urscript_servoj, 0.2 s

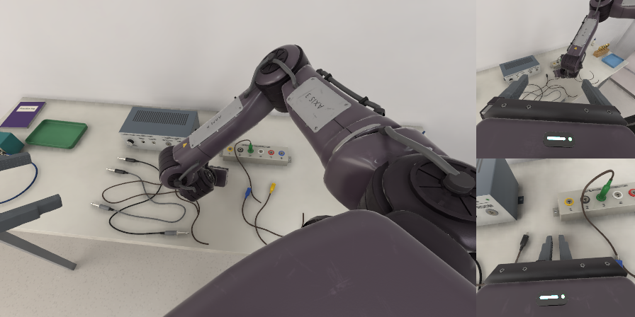R joints 82 27 -123 95 -81 -49 39, 500 -263 828, 47 -52 -71, -74 -67 0, 13. L joints 41 56 -26 116 -63 22 -117, 468 76 1145, 14 -90 -41, -99 -15 1, 110. Torso joints 761. Camera 114 -46 1464, 47 -38 -80, -63 -78 0
servoj([1.4275, 0.4708, -2.1389, 1.6573, -1.4119, -0.8547, 0.6816]) # right
rq_move(226) # right
servoj([0.7211, 0.9788, -0.4484, 2.0281, -1.1004, 0.3878, -2.0459]) # left
rq_move(0) # left
set_torso([0.761])

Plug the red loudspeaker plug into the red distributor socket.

servoj([1.4241, 0.4749, -2.1429, 1.6583, -1.4034, -0.8603, 0.6784]) # right
